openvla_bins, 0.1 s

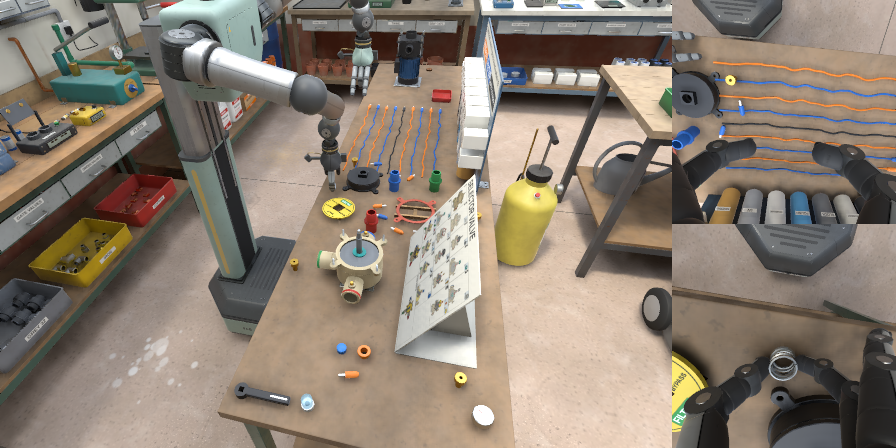R -14 -152 1455, 5 75 65, 0 -66 76, 20, tips 0 -21 145, 23 84 143, 0 17 146, -23 84 143. L 107 -544 1495, 5 75 66, 23 -65 73, 47, tips 0 34 129, 23 -103 129, 0 -31 130, -23 -103 129. Base. Camera 857, -5 -76 -65

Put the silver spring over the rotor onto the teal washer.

128 124 125 128 128 128 12 128 128 128 128 128 128 128 128 128 128 128 128 128 128 128 128 128 128 97 128 128 128 128 128 128 128 128 128 128 128 128 128 128 128
